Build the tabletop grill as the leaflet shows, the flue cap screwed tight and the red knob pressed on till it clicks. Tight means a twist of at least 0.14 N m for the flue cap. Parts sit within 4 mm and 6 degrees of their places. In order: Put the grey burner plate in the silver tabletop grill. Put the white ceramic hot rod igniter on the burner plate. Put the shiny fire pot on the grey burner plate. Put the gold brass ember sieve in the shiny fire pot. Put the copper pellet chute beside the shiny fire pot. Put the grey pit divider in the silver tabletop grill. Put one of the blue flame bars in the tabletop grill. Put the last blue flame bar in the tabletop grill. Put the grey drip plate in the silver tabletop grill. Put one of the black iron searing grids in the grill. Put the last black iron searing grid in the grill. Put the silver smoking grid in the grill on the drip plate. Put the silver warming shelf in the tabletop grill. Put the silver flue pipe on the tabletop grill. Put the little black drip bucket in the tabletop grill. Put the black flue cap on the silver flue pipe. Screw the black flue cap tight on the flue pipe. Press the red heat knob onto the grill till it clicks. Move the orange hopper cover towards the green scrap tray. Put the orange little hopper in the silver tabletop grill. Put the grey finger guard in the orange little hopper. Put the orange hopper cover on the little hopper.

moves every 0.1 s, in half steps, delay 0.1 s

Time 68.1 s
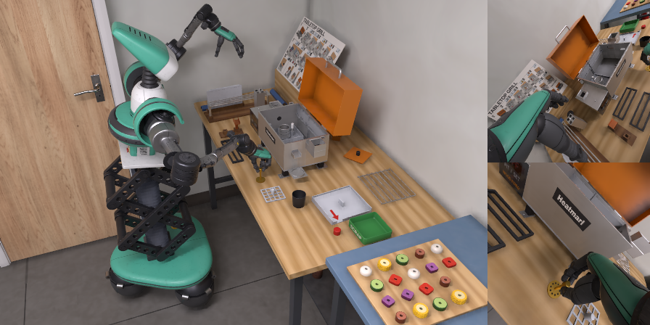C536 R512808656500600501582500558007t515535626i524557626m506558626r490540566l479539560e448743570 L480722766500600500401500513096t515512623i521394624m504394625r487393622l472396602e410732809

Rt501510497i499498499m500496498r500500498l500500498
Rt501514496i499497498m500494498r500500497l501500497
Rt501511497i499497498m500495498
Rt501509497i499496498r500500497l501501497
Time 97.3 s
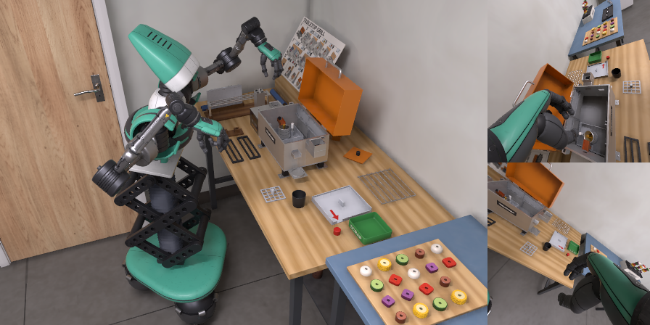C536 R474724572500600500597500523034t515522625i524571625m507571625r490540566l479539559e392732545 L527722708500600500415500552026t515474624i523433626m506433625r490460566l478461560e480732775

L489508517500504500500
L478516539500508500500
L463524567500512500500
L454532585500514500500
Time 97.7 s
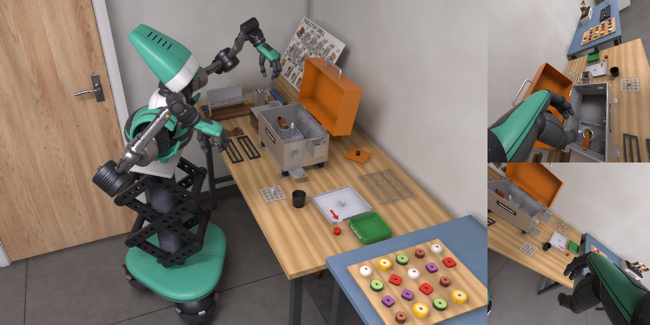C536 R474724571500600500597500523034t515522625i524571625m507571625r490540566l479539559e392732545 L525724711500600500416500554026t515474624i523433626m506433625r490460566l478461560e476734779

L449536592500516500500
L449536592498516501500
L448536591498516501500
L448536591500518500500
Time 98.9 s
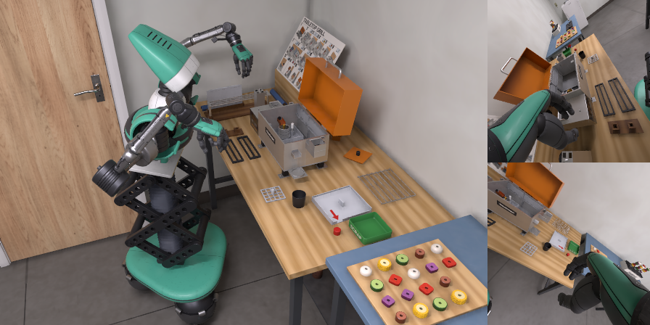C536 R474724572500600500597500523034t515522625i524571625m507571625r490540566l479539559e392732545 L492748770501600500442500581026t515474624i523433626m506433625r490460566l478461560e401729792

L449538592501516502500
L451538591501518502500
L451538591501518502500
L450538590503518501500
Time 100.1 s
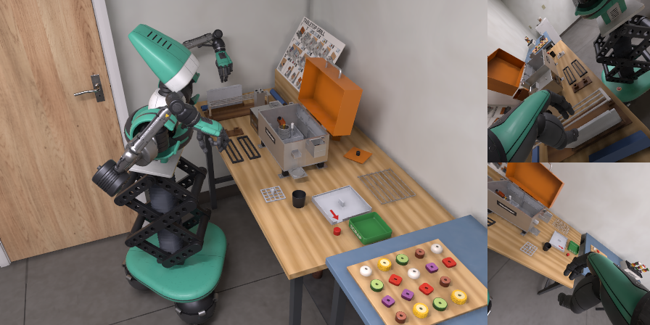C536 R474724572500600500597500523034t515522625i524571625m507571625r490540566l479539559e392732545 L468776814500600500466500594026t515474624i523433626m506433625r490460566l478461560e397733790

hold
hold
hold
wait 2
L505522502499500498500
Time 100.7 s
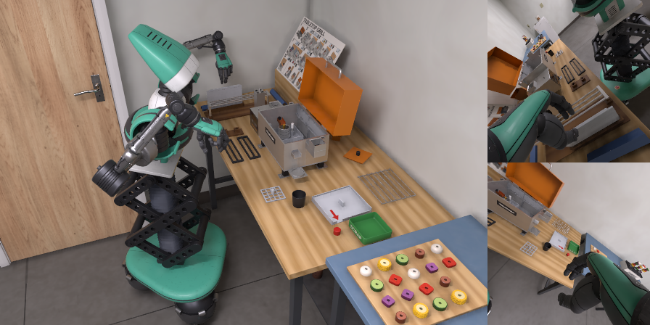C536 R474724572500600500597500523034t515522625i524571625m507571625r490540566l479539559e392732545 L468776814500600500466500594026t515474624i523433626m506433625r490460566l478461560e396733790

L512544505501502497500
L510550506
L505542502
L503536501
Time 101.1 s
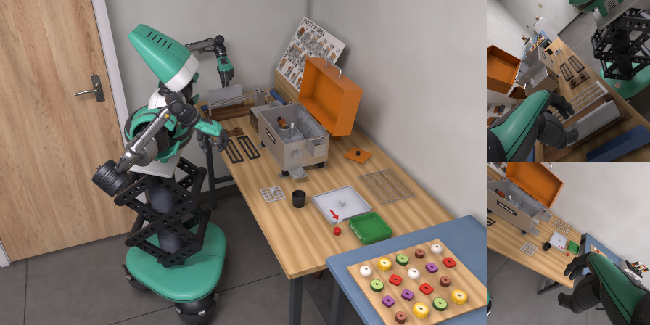C536 R474724572500600500597500523034t515522625i524571625m507571625r490540566l479539559e392732545 L469783814501600500467500594026t515474624i523433626m506433625r490460566l478461560e398735791

L500532500
L498520501
hold
hold
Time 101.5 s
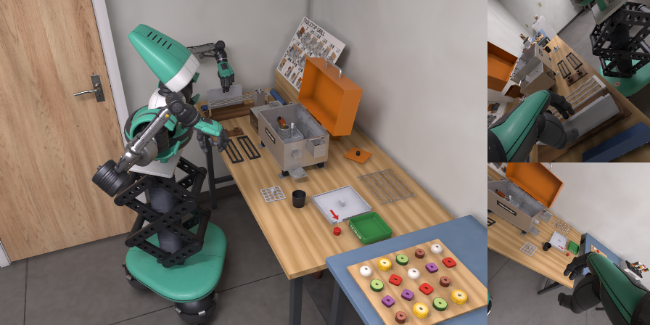C536 R474724572500600500597500523034t515522625i524571625m507571625r490540566l479539559e392732545 L469790814501600501467500595026t515474624i523433626m506433625r490460566l478461560e398736791

hold
Lt500494500i500506500m500505500
hold
Li500506500m500505500
Lt500495500i500506500m500505500
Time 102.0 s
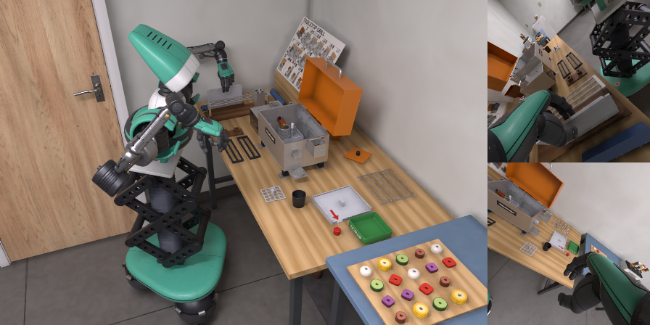C536 R474724572500600500597500523034t515522625i524571625m507571625r490540566l479539559e392732545 L469790814501600501467500594015t515469624i523438626m506438625r490460566l478461560e398736791

Lt500496500i500506500m500505500
Lt500496500i500506500m500505500
Lt500495500i500506500m500506500
Lt500495500i500506500m500505500
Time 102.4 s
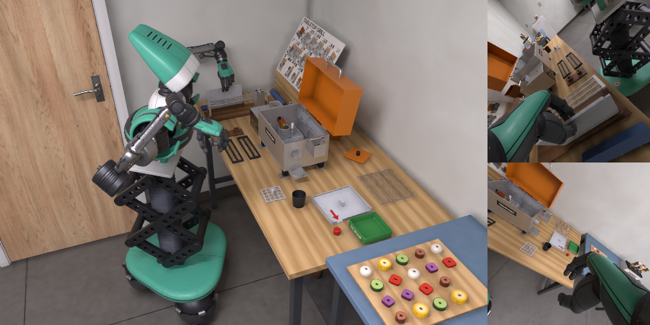C536 R474724572500600500597500523034t515522625i524571625m507571625r490540566l479539559e392732545 L469790814501600501467500594005t515465625i524445626m506444626r490460566l478461560e398736791

Lt500500499i500502499m500506499
Lt501492497i499506498m500503498r500500499l501500499
Lt502483494i498509496m500506496r500500497l501500497
Lt503474490i498509495m500506495
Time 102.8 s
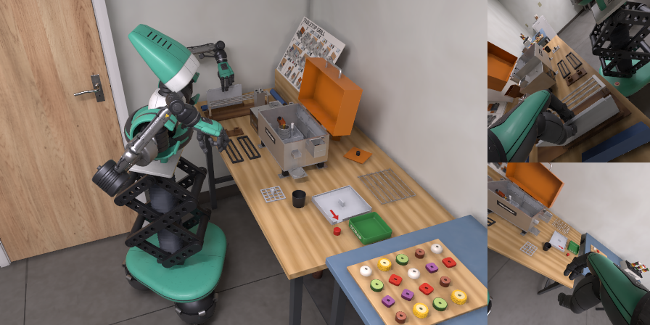C536 R474724572500600500597500523034t515522625i524571625m507571625r490540566l479539559e392732545 L469790814501600501467500594003t515466625i524449626m506447625r490460566l479461559e398736791

Lr500500497l501500497
Lt503475490i497510495m499508496r500500497l501500497
L502490499t502478492i496512495
L502478499t502479492i496513495r500500497l500500498
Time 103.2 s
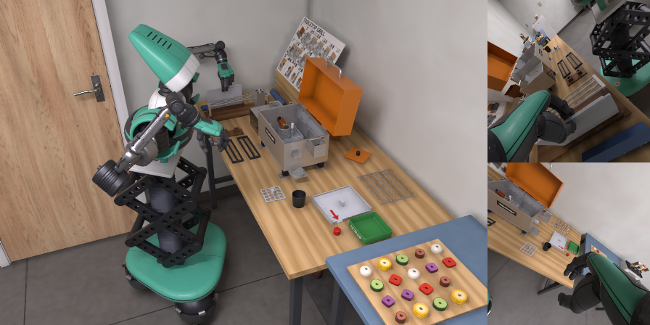C536 R474724572500600500597500523034t515522625i524571625m507571625r490540566l479539559e392732545 L469790814501600501467500594000t516461624i525447626m507446625r490460562l479461555e398736791

L499470498r500500497l500500498
L497466499
L499472498m499510495r500499498l500499498
L500484500
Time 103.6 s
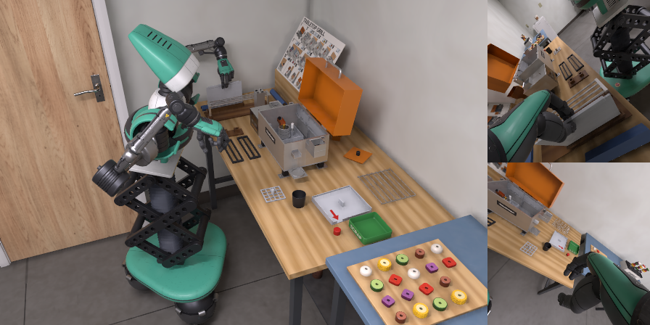C536 R474724572500600500597500523034t515522625i524571625m507571625r490540566l479539559e392732545 L469783814501600501467500594000t515461624i524447626m506446625r491460558l479461553e398735791

hold
Lr499499499l500499499
hold
L501486497
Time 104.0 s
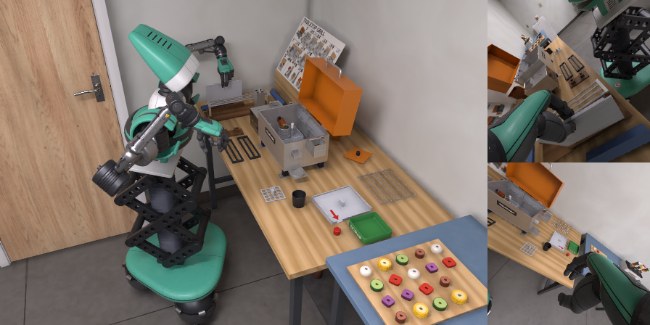C536 R474724572500600500597500523034t515522625i524571625m507571625r490540566l479539559e392732545 L469783814501600501467500594000t515461624i524448626m506446625r490459557l479459552e398734791

L504466495r500499499l500499499
L514444488
L528428476
L543420462
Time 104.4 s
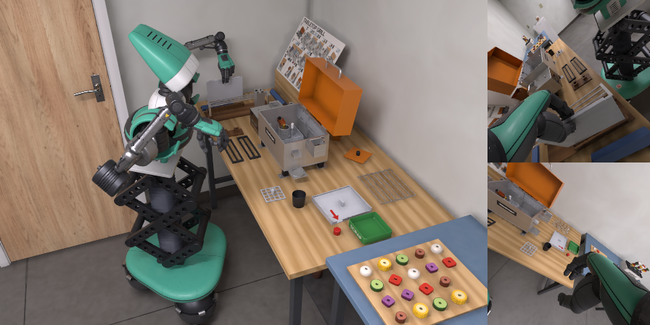C536 R474724572500600500597500523034t515522625i524571625m507571625r490540566l479539559e392732545 L471775813501600501467500594000t515461624i524448626m506446625r490458556l478458551e398734791

L554422453498500501500
L561428448497498499500
L564430446
L566430445
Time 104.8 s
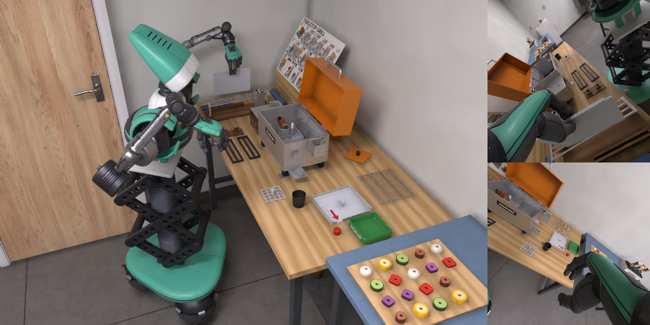C536 R474724572500600500597500523034t515522625i524571625m507571625r490540566l479539559e392732545 L484758802501600500467500594000t515461624i524448626m506446625r490458556l478458551e407731794

L567432442
L567432442499498498500
L567432442
L568430444497498499500
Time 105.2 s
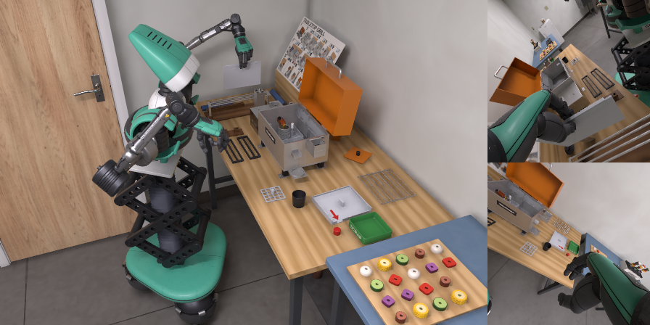C536 R474724572500600500597500523034t515522625i524571625m507571625r490540566l479539559e392732545 L498744790501600500466501594000t515461624i524448626m506446625r490458556l478458551e421731797

L568432444
L567432442
L566434440499500498500
L564440437
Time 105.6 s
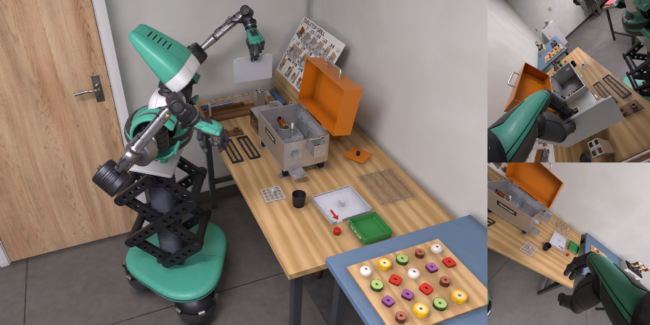C536 R474724572500600500597500523034t515522625i524571625m507571625r490540566l479539559e392732545 L511731779501600498465502594000t515461624i524448626m506446625r490458556l478458551e437733797

L559448431499498498500t504479491r500499499e592496474
L555458424e574486473
L549468418e561490470
L547480410499500498500
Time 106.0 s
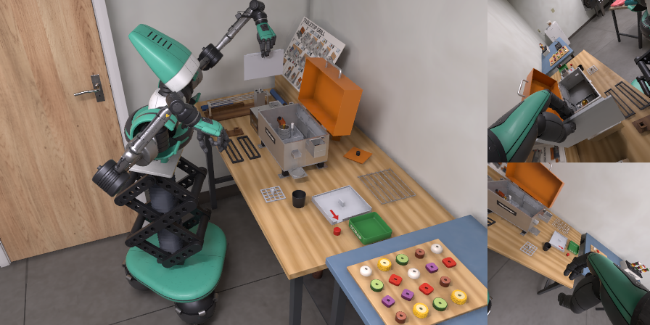C536 R474724572500600500597500523034t515522625i524571625m507571625r490540566l479539559e392732545 L523722765502600498464503593000t515461624i524448626m506446625r490457556l478458551e457733791

L545490404
L542496399499498498500
L539500398
L538500396497498499500
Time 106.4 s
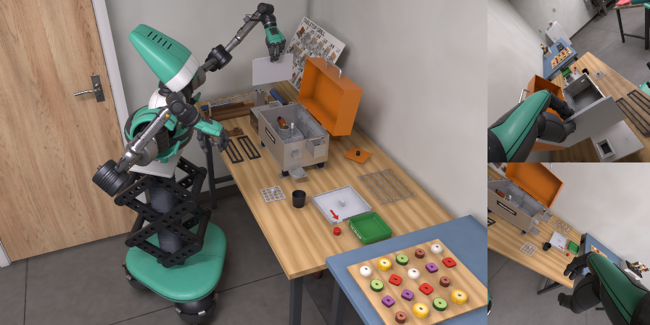C536 R474724572500600500597500523034t515522625i524571625m507571625r490540566l479539559e392732545 L532720745503600497464503593000t515461624i524448626m506446625r490457556l478458550e468732784

L539500398e542490464
L539498398e540488461
L540500400498498496500e546494453
L537506406e540498456
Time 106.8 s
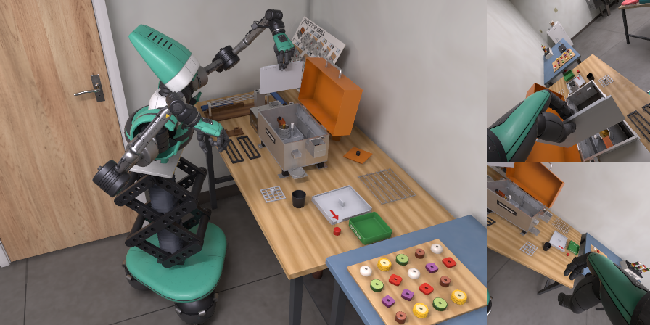C536 R474724572500600500597500523034t515522625i524571625m507571625r490540566l479539559e392732545 L542720721503600496463505593000t515461624i524448626m506446625r490457556l478458550e481730774

L531518421
L524532438
L520544451497498499500
L514558466
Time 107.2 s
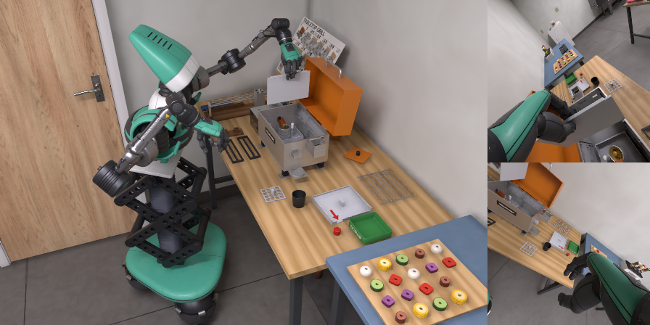C536 R474724572500600500597500523034t515522625i524571625m507571625r490540566l479539559e392732545 L547725707503600496462505593000t515461624i524448626m506446625r490457556l478458550e485731768

L508570480499500498500
L503568492
L501556497
L500536500
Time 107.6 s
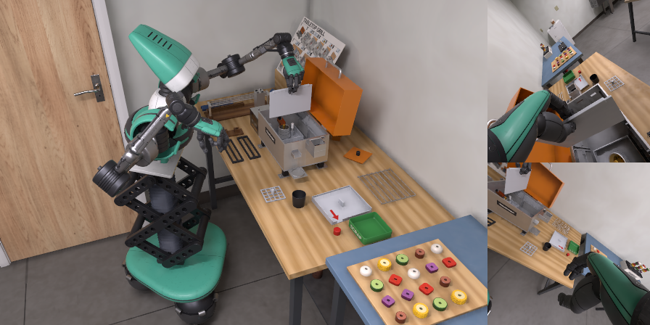C536 R474724572500600500597500523034t515522625i524571625m507571625r490540566l479539559e392732545 L549741703504600495462506592000t515461624i524448626m506446625r490457556l478458550e484739771

hold
hold
L498496501
hold
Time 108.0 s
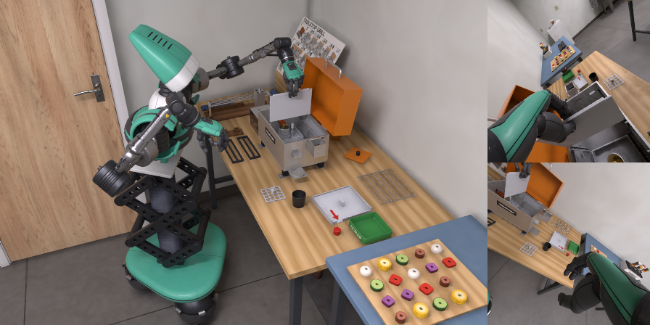C536 R474724572500600500597500523034t515522625i524571625m507571625r490540566l479539559e392732545 L549743703504600495462506592000t515461624i524448626m506446625r490457556l478458550e484740771

hold
hold
hold
L496498505497498495500
L493498508495498491500
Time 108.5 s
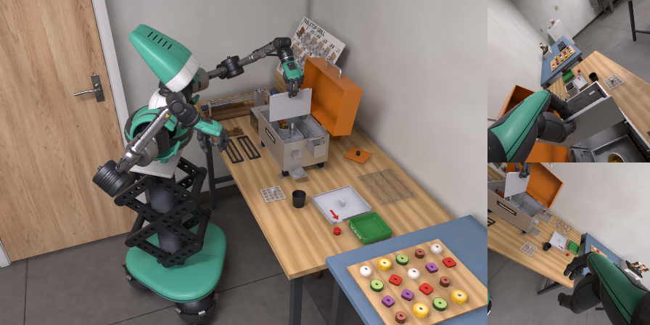C536 R474724572500600500597500523034t515522625i524571625m507571625r490540566l479539559e392732545 L549743703504600495462506592000t515461624i524448626m506446625r490457556l478458550e484740771

L495502507496498493500t505480492
L497508504
L500510500
L499508498
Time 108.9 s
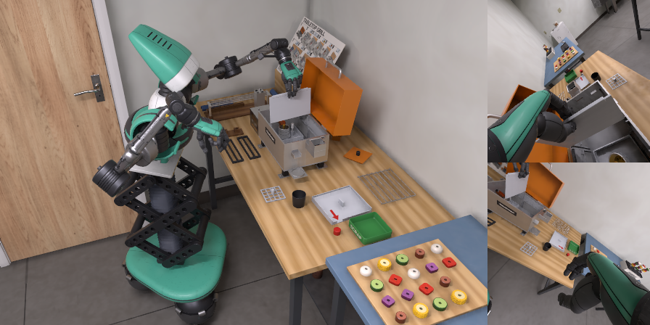C536 R474724572500600500597500523034t515522625i524571625m507571625r490540566l479539559e392732545 L548744704509599493461510592000t516461624i524448626m506447625r490457556l478458550e481742774

hold
L497500499
L496498500
L496498500
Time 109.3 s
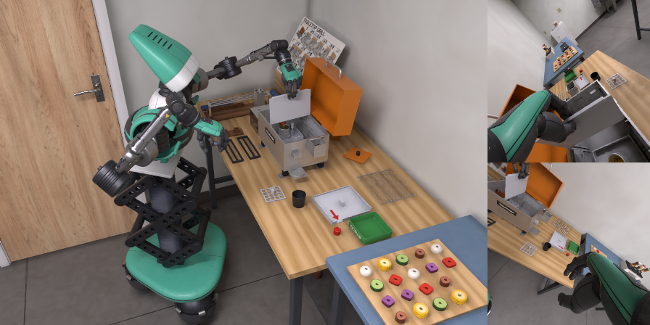C536 R474724572500600500597500523034t515522625i524571625m507571625r490540566l479539559e392732545 L548745704508599493461510592000t516461624i524448626m506447625r490457556l478458550e481742775

L498498501498500501500e496492505
L503500501497500504500e500494500
L505500502498500505500
L505504502498500505500
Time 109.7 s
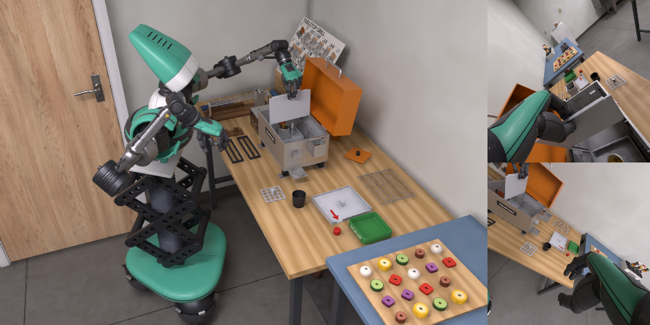C536 R474724572500600500597500523034t515522625i524571625m507571625r490540566l479539559e392732545 L548746704506599492461510592000t516461624i524448626m506447625r490457556l478458550e481742775

L505506502
L503508501
hold
hold
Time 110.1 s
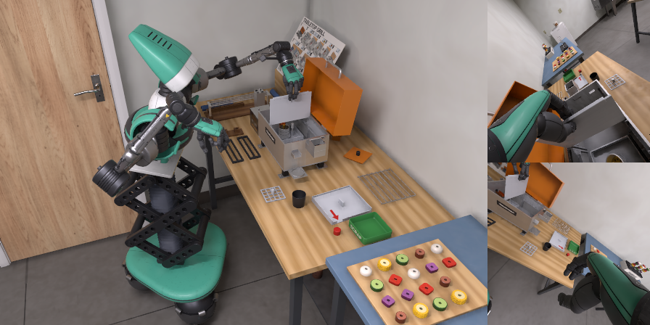C536 R474724572500600500597500523034t515522625i524571625m507571625r490540566l479539559e392732545 L549747705505600491461510592000t516461624i524448626m506447625r490457556l478458550e481742774

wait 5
L498496501
hold
hold
hold
L497508499
L497522499
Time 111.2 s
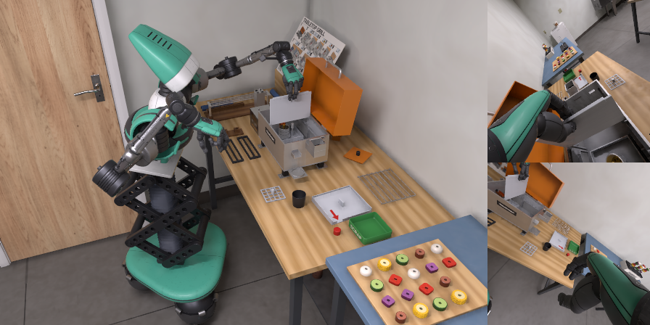C536 R474724572500600500597500523034t515522625i524571625m507571625r490540566l479539559e392732545 L549748705505599491461510592000t516461624i524448626m506447625r490457556l478458550e480742775

L498538501
L500550500
L500554500
L498554501
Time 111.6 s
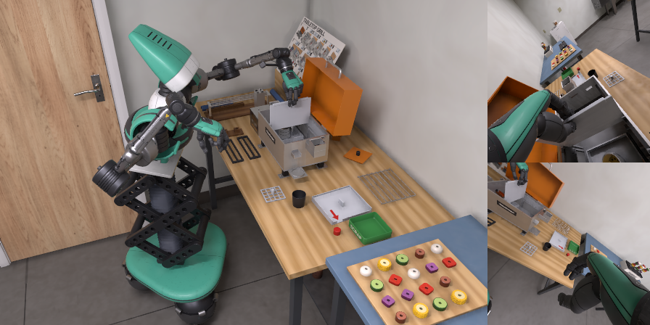C536 R474724572500600500597500523034t515522625i524571625m507571625r490540566l479539559e392732545 L549758704505599491461510592000t516461624i524448626m506447625r490457556l478458550e478746777

L498554501t503480492m499509496
L498556501
L498556501
L498554501
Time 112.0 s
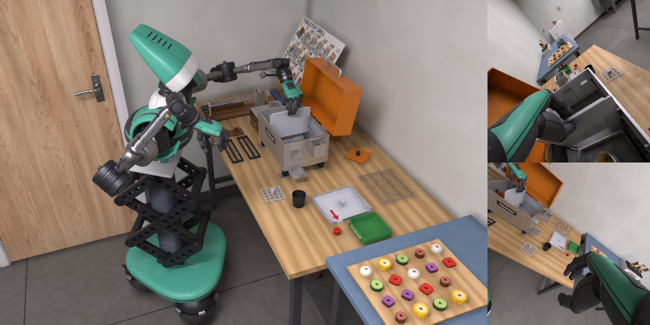C536 R474724572500600500597500523034t515522625i524571625m507571625r490540566l479539559e392732545 L549768705505599491461510592000t515461624i524448626m506447625r490457556l478458550e476749778

L498548501499500498500
L498540501e490506507
L498526501e494500505
L500512500
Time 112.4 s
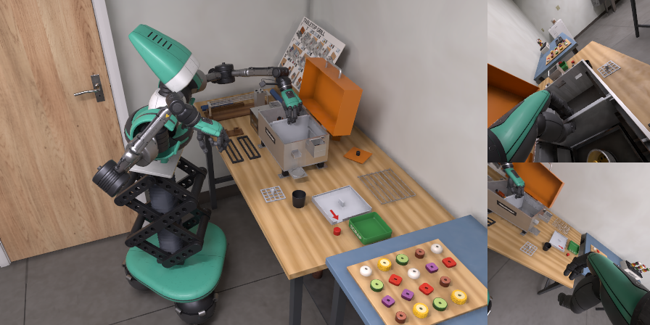C536 R474724572500600500597500523034t515522625i524571625m507571625r490540566l479539559e392732545 L549778705506599491461511592000t515461624i524448626m506446625r490457556l478458550e473752780

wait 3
L498498501t502490497i498506498m500505498
Lt501500500i500501500m500501500
Lt500501500i500499500m500499500
Lt500501500i500499500m500498500
Lt500501499i500498499m500498499
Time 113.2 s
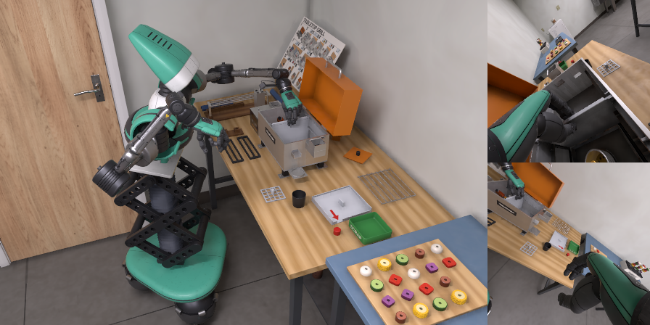C536 R474724572500600500597500523034t515522625i524571625m507571625r490540566l479539559e392732545 L549779705506599491461511592003t515463625i524446626m506445626r490457556l478458550e473752780

Lt500502499i500498499m500498499
L500500500t500506500i501490500m500494499r500502504l500501503
Li500491499m500494499r500501503
Lt500503501i499495500m500496500r500502507l501502506
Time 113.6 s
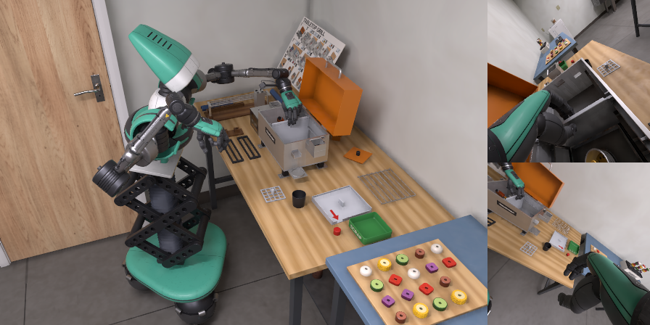C536 R474724572500600500597500523034t515522625i524571625m507571625r490540566l479539559e392732545 L549779705506599491461511592012t515467624i525440626m506440625r490458557l478459552e473752780

Lt500500501i499500500r500501504l500501503
L500492500t500499500i500502500
L500480500m500501500r500500502l500500502
L500460500i500501500
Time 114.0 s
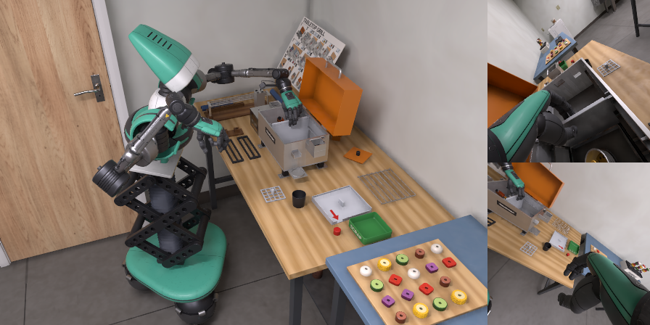C536 R474724572500600500597500523034t515522625i524571625m507571625r490540566l479539559e392732545 L549778705506599491461511592015t515468625i524438625m506438625r490459562l478460556e473752780

L499438498r500500502
L499442498r500500502l500500502
L500468500
Lr500500502
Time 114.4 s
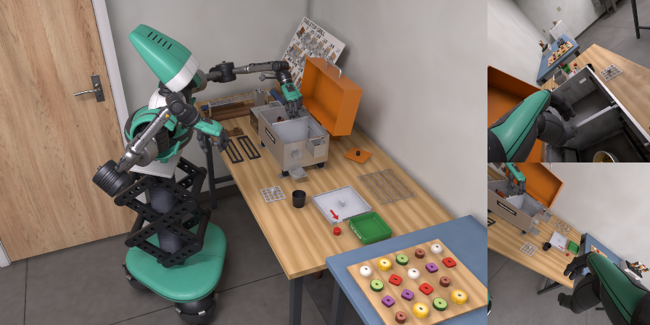C536 R474724572500600500597500523034t515522625i524571625m507571625r490540566l479539559e392732545 L549769705506599491461511592014t515468624i524439625m506439625r490459564l478460558e475750779

Ll501501501
hold
hold
Lt504498500i501495501m500499501
Lt527487497i502474501m500487505r500501504l500500501
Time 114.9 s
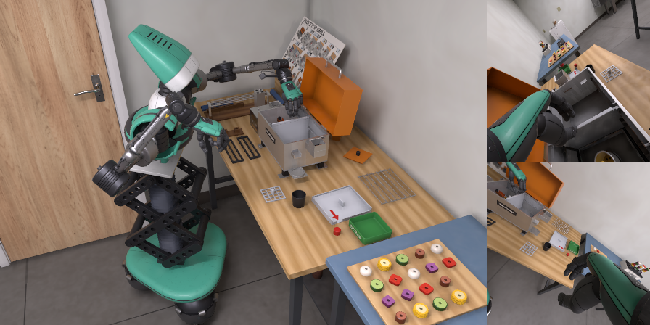C536 R474724572500600500597500523034t515522625i524571625m507571625r490540566l479539559e392732545 L549768705506599491461511592014t516468624i524438626m506438625r490459566l479461560e475749779

Lt545469484i503446492m500454504r498491534l500500514
Lt545453469i502433479m499427490r493449554l492478540
Lt521446458i500448474m498432479r493405532l482436537
Lt498456463i500471479m498455475r495410502l481423514
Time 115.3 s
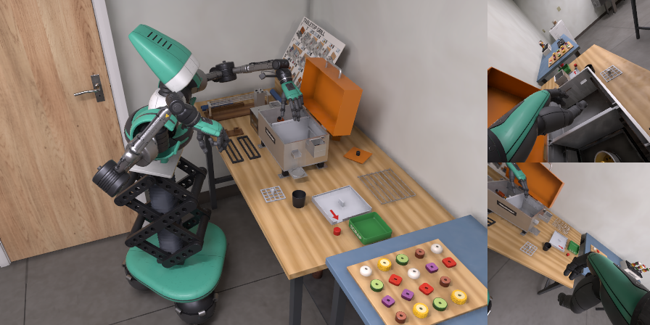C536 R474724572500600500597500523034t515522625i524571625m507571625r490540566l479539559e392732545 L549768705506599491461511592039t566432604i527376615m506380626r486435615l477454590e475749779

Lt490475478i500489488r498444478l487438486
Lt492492494i501495494m499494495l496473484
Lt497503506i501502501m500524515r500503502l499493494
Lt493512514i502515512m500581515r503553520l502521513
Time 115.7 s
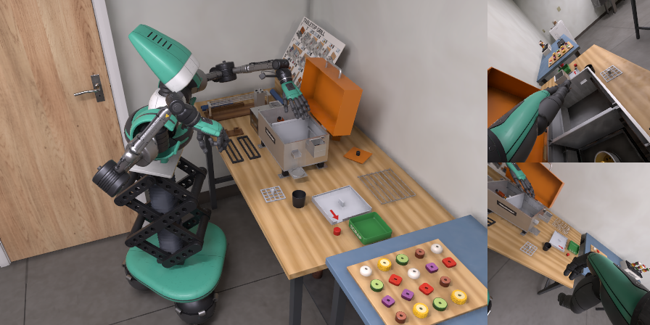C536 R474724572500600500597500523034t515522625i524571625m507571625r490540566l479539559e392732545 L549768705506599491461511592028t559399576i527361602m504351607r482358601l459380588e475749779

Lt484517516i503519514m501606476r506596497l512566510
Lt478518512i502521513m501579441r507591455l518580477
Lt481512506i501513506r504551441l514558456
Lt490507503i500506502l508520460
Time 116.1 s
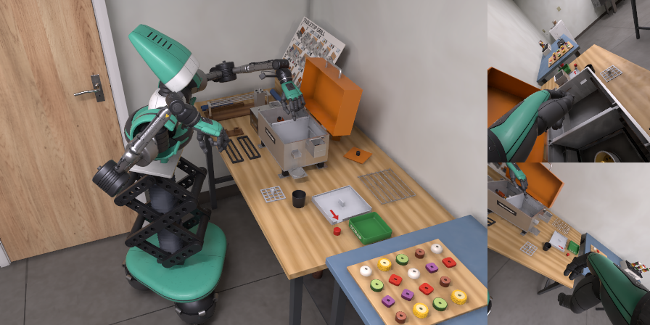C536 R474724572500600500597500523034t515522625i524571625m507571625r490540566l479539559e392732545 L549768705506599491461511592000t537418594i529390622m505461571r490463574l475462575e475749779

Li500500499m500499493l503500481
Lt499502501i500498498r500499495l501499493
L494498510500498500500t500501499i500497498l501499496
L486498530501492502500i500496498r500499497
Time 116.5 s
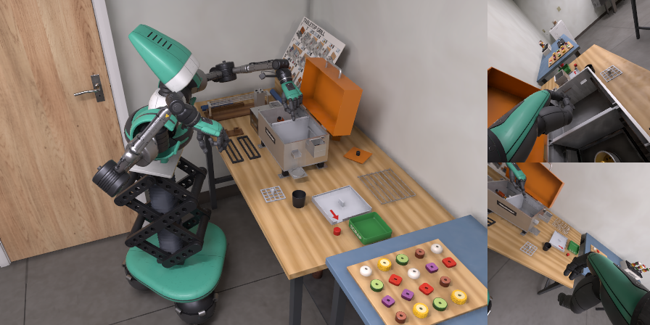C536 R474724572500600500597500523034t515522625i524571625m507571625r490540566l479539559e392732545 L549768705506599491461511591000t533422595i528394624m505460564r490463560l478463555e475749779

L475498556501482502500i501496497
L463500580501474502500i501496497
L455500596501470502500t499500500i501496497
L456498600501468502500i500496497
